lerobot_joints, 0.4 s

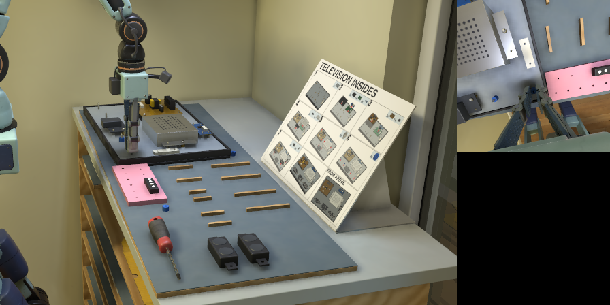R joints -22 17 -17 133 9 32 -5, 370 39 65, 0 0 -100, 4 -100 0, 13. Torso joints 397. Base. Camera 57 -1533 644, 32 88 -35, 95 -32 4
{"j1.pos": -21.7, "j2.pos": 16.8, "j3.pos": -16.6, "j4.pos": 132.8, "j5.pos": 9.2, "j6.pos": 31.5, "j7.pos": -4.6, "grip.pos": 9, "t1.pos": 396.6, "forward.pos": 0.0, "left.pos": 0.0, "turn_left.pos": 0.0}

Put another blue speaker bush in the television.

{"j1.pos": -21.1, "j2.pos": 18.2, "j3.pos": -15.9, "j4.pos": 133.1, "j5.pos": 10.0, "j6.pos": 29.9, "j7.pos": -5.4, "grip.pos": 5, "t1.pos": 396.6, "forward.pos": 0.0, "left.pos": 0.1, "turn_left.pos": 0.0}
